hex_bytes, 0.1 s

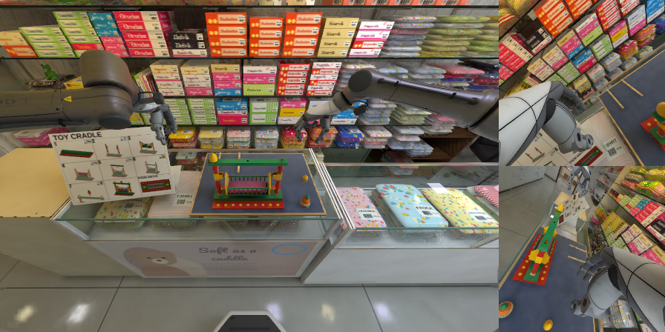R 227 358 533, -1 100 0, -93 -1 36, 46, tips 14 20 134, 26 82 135, 7 82 135, -11 44 71. L -272 305 475, 0 100 0, 1 0 -100, 49, tips 13 -18 134, 25 -84 135, 7 -84 136, -11 -43 71. Base. Head 0 43. Camera 1484, 0 68 73, 100 0 0

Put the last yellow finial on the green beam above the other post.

7D07BD91B8087F47FF8D6800800800800800800800800800800800800800800800800800800862800800800800800800800800800800800800800800800800800
